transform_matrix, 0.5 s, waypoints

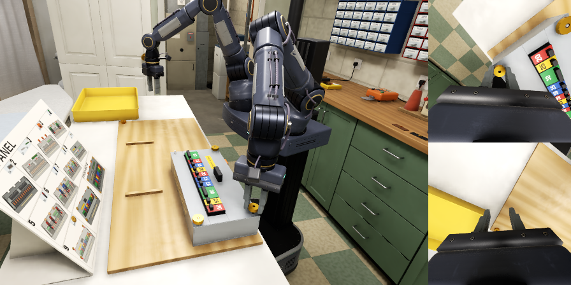R 439 -380 155, -1 0 -100, -28 96 0, 42. L 488 469 98, 0 0 -100, 56 -83 0, 25. Base. Camera 861 850 532, -48 -75 -45, -86 51 6
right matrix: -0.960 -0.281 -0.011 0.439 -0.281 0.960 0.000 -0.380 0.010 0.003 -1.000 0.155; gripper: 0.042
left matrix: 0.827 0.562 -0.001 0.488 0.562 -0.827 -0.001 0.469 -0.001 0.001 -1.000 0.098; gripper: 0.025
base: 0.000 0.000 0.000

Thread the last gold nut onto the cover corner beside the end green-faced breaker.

right matrix: -0.894 -0.447 -0.006 0.565 -0.447 0.894 0.002 -0.364 0.005 0.004 -1.000 0.121
left matrix: 0.827 0.561 -0.001 0.487 0.561 -0.827 -0.002 0.469 -0.002 0.001 -1.000 0.098; gripper: 0.000
